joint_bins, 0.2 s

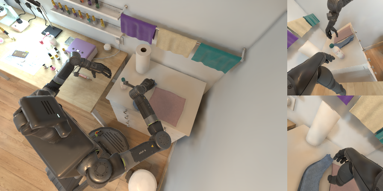R joints 68 21 -78 96 24 -73 67, 561 -2 420, 21 4 -98, 96 16 21, 55, tips 15 12 124, 21 81 125, 4 82 125, -12 82 121, -28 84 110. L joints 7 38 13 120 73 -86 -31, 392 280 431, 11 -14 -98, -63 75 -18, 96, tips 15 12 123, 21 -106 124, 4 -106 125, -13 -107 122, -28 -104 102. Torso joints 296. Base. Camera 148 -302 1397, 33 25 -91, 69 -73 5

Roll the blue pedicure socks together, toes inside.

121 147 125 157 120 139 126 146 128 128 128 128 128 128 128 128 128 128 128 128 128 128 128 128 128 128 128 128 128 127 255 128 128 128 128 128 128 128 128 128 128 128 128 128 128 128 129 128 128 128
